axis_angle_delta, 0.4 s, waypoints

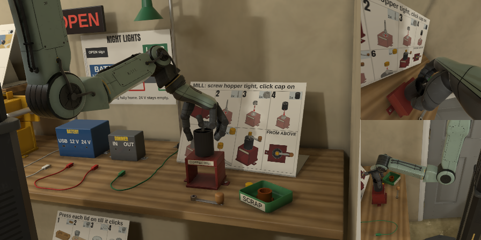R 516 -67 154, -1 0 -100, 59 -81 -1, 62, tips 19 16 149, 31 97 150, 8 97 150, -13 48 80. Camera -367 -731 494, 74 63 -25, 63 -77 -8

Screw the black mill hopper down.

position: 0.1 0.0 0.0; rotation: 0.00 -0.02 1.00 27.3; gripper: 6.2; thumb: 0.0 0.0 0.0; index: 0.0 0.1 0.0; middle: 0.0 0.0 0.0; ring: 0.0 0.0 -0.1
